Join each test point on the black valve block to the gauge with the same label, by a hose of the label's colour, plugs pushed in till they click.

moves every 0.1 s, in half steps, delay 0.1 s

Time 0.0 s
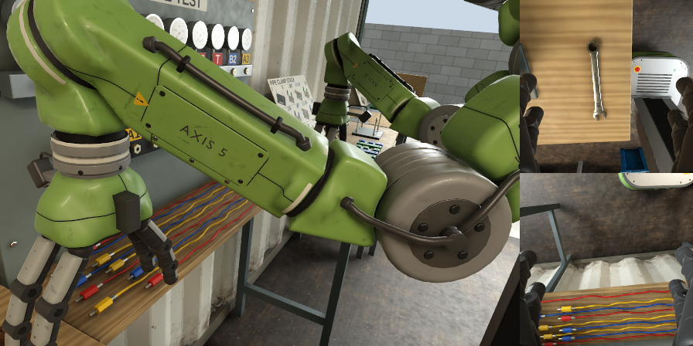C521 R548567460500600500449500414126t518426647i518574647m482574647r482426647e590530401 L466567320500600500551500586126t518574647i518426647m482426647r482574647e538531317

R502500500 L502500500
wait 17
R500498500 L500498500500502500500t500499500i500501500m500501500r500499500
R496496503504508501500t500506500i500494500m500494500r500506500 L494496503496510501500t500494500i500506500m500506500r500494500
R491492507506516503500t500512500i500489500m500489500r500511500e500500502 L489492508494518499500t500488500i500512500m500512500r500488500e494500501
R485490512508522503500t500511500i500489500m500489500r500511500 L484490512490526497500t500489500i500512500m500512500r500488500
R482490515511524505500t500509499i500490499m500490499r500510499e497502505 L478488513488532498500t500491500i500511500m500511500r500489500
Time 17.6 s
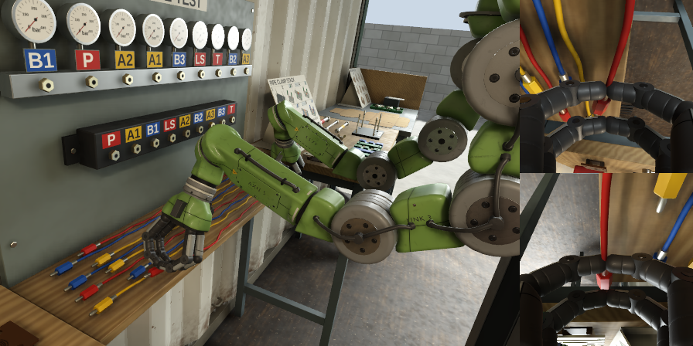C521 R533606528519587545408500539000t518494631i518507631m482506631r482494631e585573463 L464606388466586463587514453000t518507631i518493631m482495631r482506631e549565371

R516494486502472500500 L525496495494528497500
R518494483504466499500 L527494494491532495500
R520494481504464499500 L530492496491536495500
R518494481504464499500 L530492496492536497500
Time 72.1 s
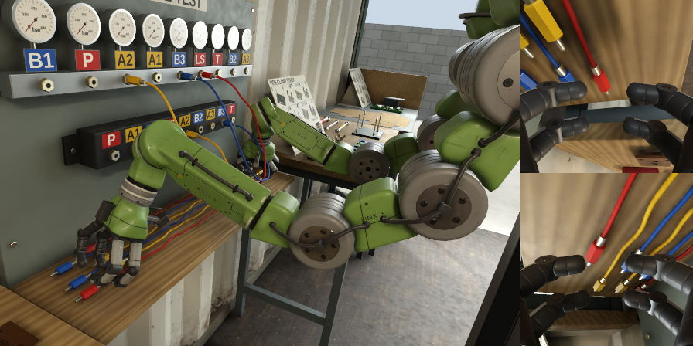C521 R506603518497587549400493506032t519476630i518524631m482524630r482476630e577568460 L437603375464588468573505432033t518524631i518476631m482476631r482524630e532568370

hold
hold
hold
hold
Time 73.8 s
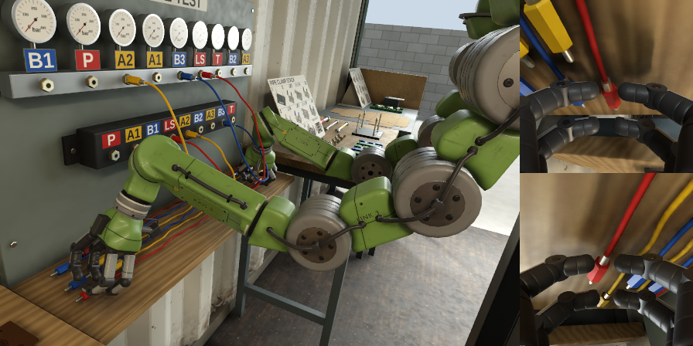C521 R506610519495587549401490508014t519484631i518514631m482514631r482486631e580570460 L435610375461587469574510434014t518516631i518486630m482487630r482514631e531569370

R515502488499506494500t500501500i500499500m500501500r500501500 L517502494495496495500t500500499i500501500m500501500r500498500
R508500487501504490500t500502500i500496499m500497499r500503499 L514502500495498493500t500495498i500508497m500507497r500492497
R499502490501500490500t500498503i500507504m500506503r500494503 L507502509495500493500t500501503i500494504m500493504r500506504
R493504495499500490500i500506503m500504502 L501502510493500493500
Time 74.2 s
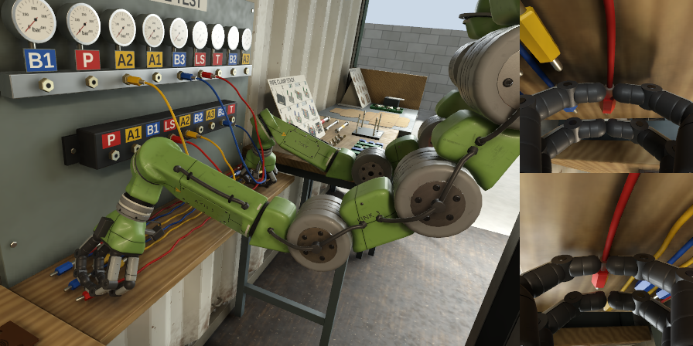C521 R508611518500587549401494511004t519488629i518508629m482509629r482492629e579570459 L437611374464587466576506435004t518512628i518492628m482493627r482507628e531569370

R496504499499500490500i500505502 L501502506493500493500i500494503m500494503
Rr500498501 L500500502i500498501
Rt499499501
hold
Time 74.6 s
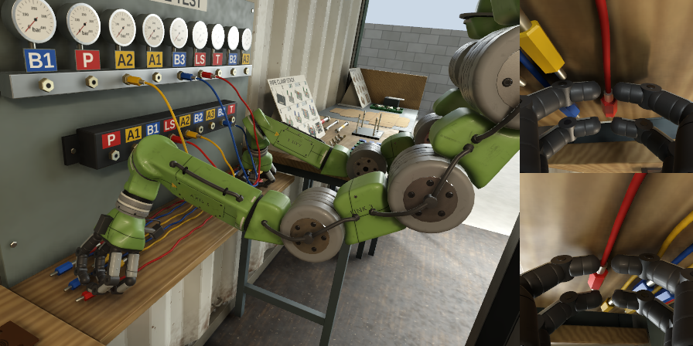C521 R507611517505587548401500511008t519488630i518512630m482513630r482488630e576568460 L437611376468587463576500435009t518513631i518487631m482487630r482512630e529566372

hold
Rt500504501i500496501m500495500r500505500 Lt500494500i500505500m500505500r500495500
hold
Rt501504501i500496501m500495500r500505500 Li500505500m500505500r500495500
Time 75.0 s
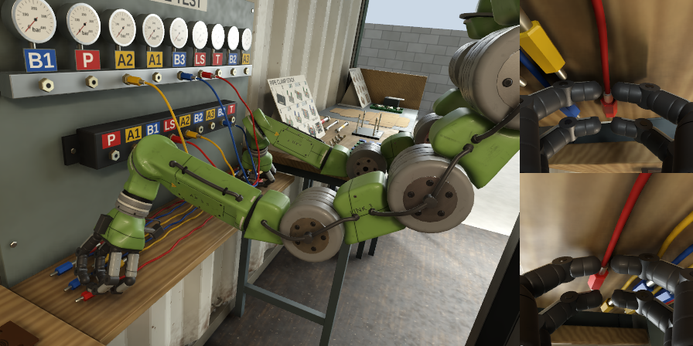C521 R507611517505587548401500511005t518490630i518511630m482511631r482489631e575568460 L437611376468587463576500435004t518510631i518489631m482489630r482511631e529566372

Rt500504500i500495500m500495500r500505500 Lt500501500i500505500m500505500r500495500
Ri500495500m500495500r500505500 Li500506499m500505500r500495500
Rt500504500i500495500m500495500r500505500 Li500501499m500505500r500495500
R502504500t500499500i500499500m500494500r500506500 Lm500506499r500494499
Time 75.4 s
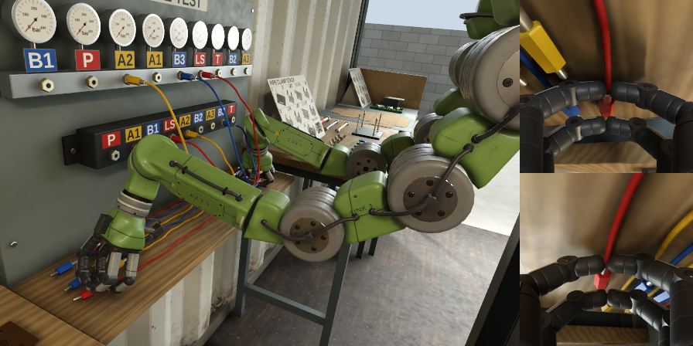C521 R507611517505587548401500511000t518492631i518508631m482507631r482494631e575568460 L437611376468587463576500435002t518510631i518492631m482493631r482506631e529566372

Rt500500499m500496499r500504499 Lm500506499r500494499
Rt500506496i500491495m500490493r500510493 Lt500496498i500507497m500507495r500493495
Rt500511493i500484490m500483487r500517487
Rt500514491i500479486m500478483r500521483
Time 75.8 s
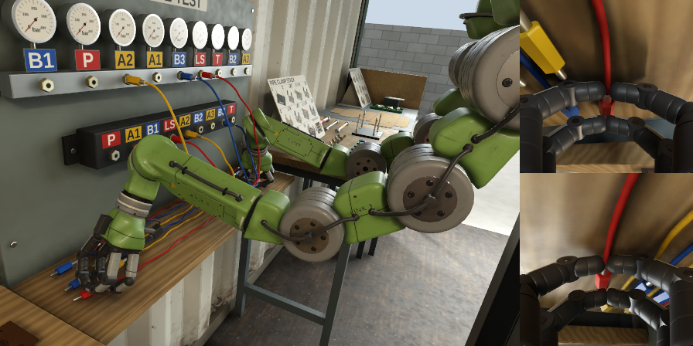C521 R507611517505587548401500511000t518492630i518507630m482506632r482495632e575568460 L437611376468587463576500435001t518509630i518492630m482494632r482506632e529566372

Li500507497r500493495
R504498497m500479484 L504496499t500496497i500508496m500508495r500492495
R505492495 L506488499t500495498m500509495r500491495
R507480493500500500500 L508478501t500494497i500509495m500510494r500491494
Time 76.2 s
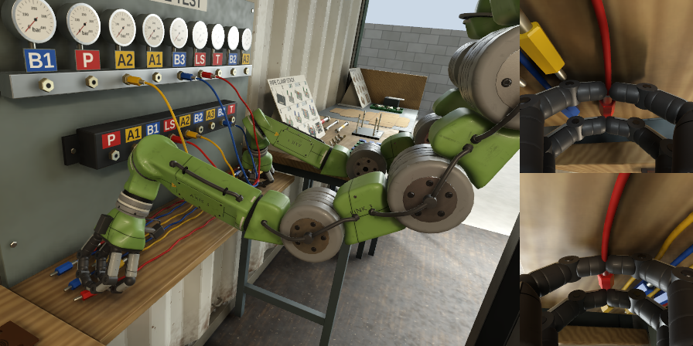C521 R507611517505587548401500511000t518493630i518506630m482506632r482495632e576568460 L437611376468587463576500435001t518509630i518493631m482494631r482505631e529566372

R507472491t500509494i500485491m500484488r500516488 L510470501i500510495r500490494
R505474493t500506497i500490495m500489493r500511493 L510474501t500494496i500511494m500511493r500489493
L506486499
hold
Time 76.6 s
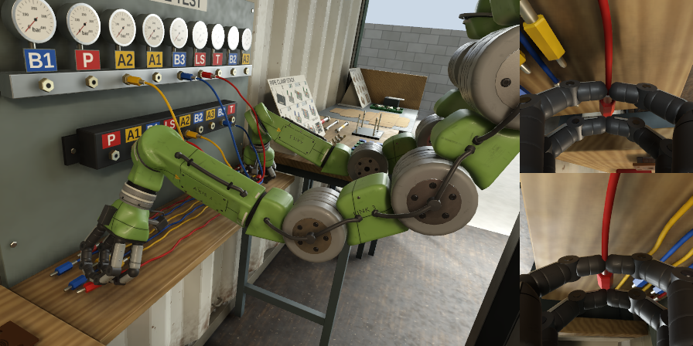C521 R508606515505587548401500511000t518493631i518507631m482506632r482495632e576567459 L439606376468587463576500435001t518509631i518493631m482494631r482505631e530566372

hold
hold
hold
hold
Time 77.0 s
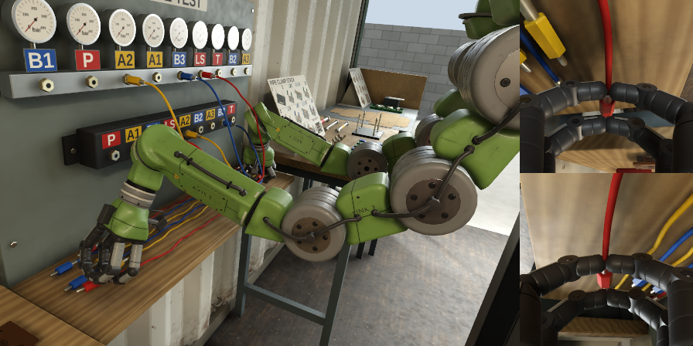C521 R508607515505587548401500511000t518493631i518507631m482506632r482495632e576567459 L438606376468587463576500435001t518509631i518493631m482494631r482505631e530566372

hold
hold
hold
hold
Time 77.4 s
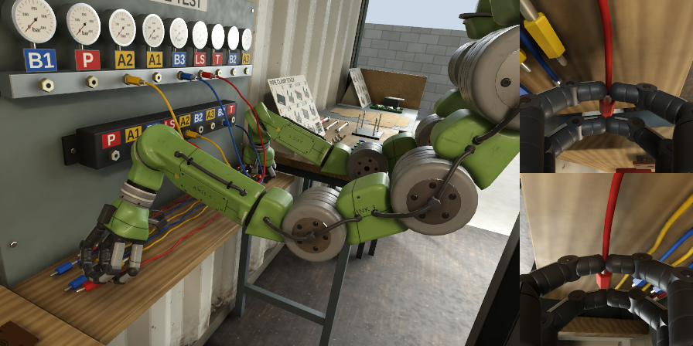C521 R508606515505587548401500511000t518493631i518507631m482506632r482495632e576567459 L439606376468587463576500435001t518509631i518493631m482494631r482505631e530566372

hold
R526496484500494500500 L529496490500506500500
R551494471502490500500 L558494478498514502500
R573492458504486499500t500507495i500489493m500487492r500512492 L583494469499518504500t500493496i500512493m500512493r500488493
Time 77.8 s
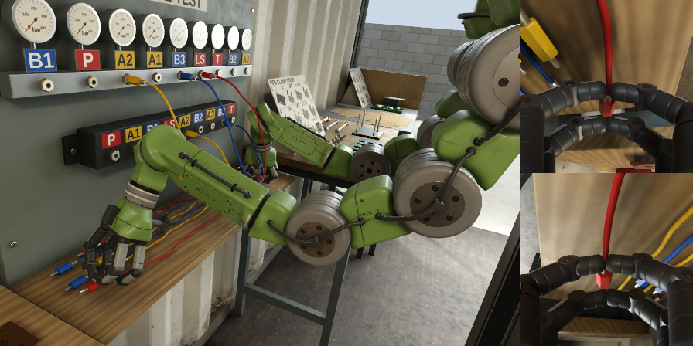C521 R511606514504587548400500508000t518493631i518507631m482506632r482495632e578568458 L442606375467587464574500432001t518509631i518493631m482494631r482505631e532567371

R582490452504482501500t500509494i500487491m500486490r500514490 L594492463498522502500t500491494i500513491m500514491r500486491
R586492450504480499500t500510493i500485490m500484489r500516489 L600492462496524503500t500490494i500515490m500516490r500484490
R584492452504482499500t500511492i500483488m500482487r500518487 L598490464496524503500t500489492i500517488m500518488r500482488
R580482453504478499500t500512491i500481486m500480485r500520485 L595482473496526503500t501488491i500519486m500519486r500481486
